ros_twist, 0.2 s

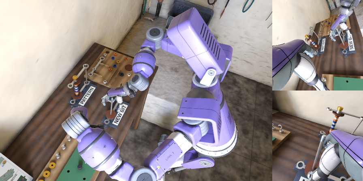R 443 95 111, 1 38 -93, 100 -3 0, 45, tips 15 5 123, 15 86 120, 6 44 74, -10 40 66. L 479 326 267, 0 0 -100, -47 88 0, 96, tips 15 12 123, 21 -106 124, 4 -106 125, -13 -107 122. Base. Camera 214 745 1156, 11 -61 -78, -93 -34 13

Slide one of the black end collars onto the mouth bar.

right_twist: {linear: {x: 0.000, y: -0.002, z: 0.230}, angular: {x: 0.00, y: 0.00, z: 0.00}}
right_gripper: {position: 0.031}
right_thumb: {thumb_x: 0.005, thumb_y: 0.044, thumb_z: -0.062}
right_index: {index_x: 0.008, index_y: -0.049, index_z: -0.045}
right_middle: {middle_x: 0.000, middle_y: 0.000, middle_z: 0.000}
right_ring: {ring_x: 0.000, ring_y: 0.000, ring_z: 0.000}
left_twist: {linear: {x: 0.000, y: 0.000, z: 0.000}, angular: {x: 0.00, y: 0.00, z: 0.00}}
left_gripper: {position: 0.096}
left_thumb: {thumb_x: 0.000, thumb_y: 0.000, thumb_z: 0.000}
left_index: {index_x: 0.000, index_y: 0.000, index_z: 0.000}
left_middle: {middle_x: 0.000, middle_y: 0.000, middle_z: 0.000}
left_ring: {ring_x: 0.000, ring_y: 0.000, ring_z: 0.000}
cmd_vel: {linear: {x: 0.000, y: 0.000}, angular: {z: 0.00}}
